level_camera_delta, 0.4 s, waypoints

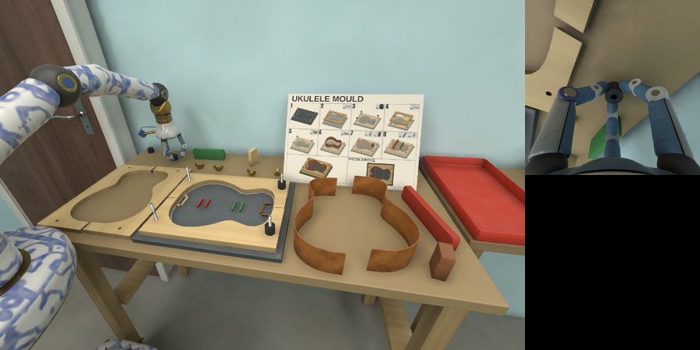R -381 434 906, 0 100 2, 21 -2 98, 19, tips 0 -16 146, 16 10 147, -16 9 146. Base. Camera 463, -2 51 86, 100 4 0

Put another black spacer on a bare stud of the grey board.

R549455418500500501485t500511495i485489491m513494493 B500500500
